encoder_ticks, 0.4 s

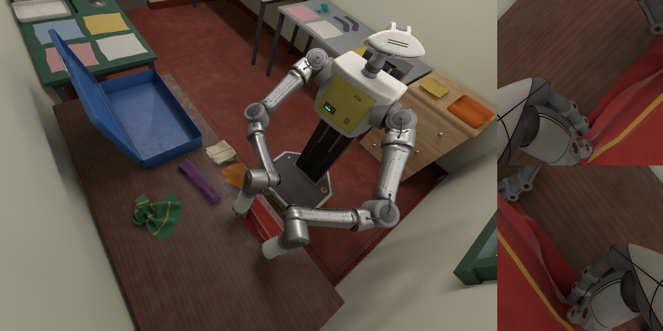R joints 65 14 -59 69 49 -82 50, 711 39 805, -34 -7 -94, 92 19 -35, 2, tips 17 42 134, 26 60 135, 7 60 136, -11 44 69. L joints 57 41 -54 78 61 -75 26, 739 236 806, -33 11 -94, -89 29 34, 0, tips 17 -42 134, 26 -59 135, 7 -58 135, -11 -44 69. Torso joints 678. Base. Camera 1053 237 1776, -44 -32 -84, -74 66 14
2786,2203,1376,2835,2604,1118,2619,2,17,42,134,26,60,135,7,60,136,-11,44,69,2697,2511,1430,2935,2741,1199,2341,0,17,-42,134,26,-59,135,7,-58,135,-11,-44,69,678,0,0,2048

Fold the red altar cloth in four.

2787,2200,1374,2830,2599,1123,2618,12,16,36,134,25,65,135,7,66,135,-11,43,71,2698,2508,1429,2932,2738,1202,2341,12,16,-35,134,26,-66,135,7,-66,135,-11,-43,71,678,0,0,2048
